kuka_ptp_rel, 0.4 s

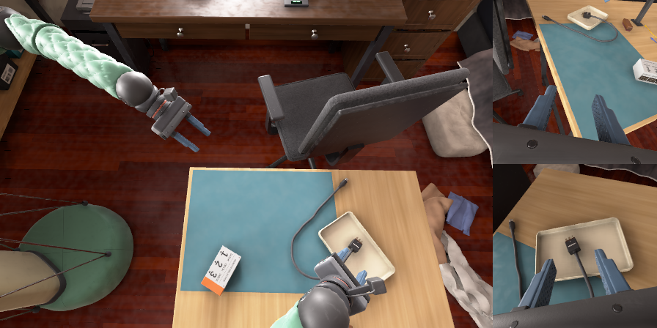R joints -37 76 45 86 -108 49 8, 647 -986 878, 68 -24 -70, -34 -94 0, 52. L joints 79 0 -86 88 -107 36 6, 683 -479 905, 9 -84 -53, -99 -10 0, 48. Torso joints 547. Camera 495 -777 1536, 30 22 -93, 59 -81 0

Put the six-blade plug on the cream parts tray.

R: PTP_REL {A1 0.01, A2 -0.12, A3 0.17, A4 0.21, A5 -0.14, A6 0.20, A7 0.07}
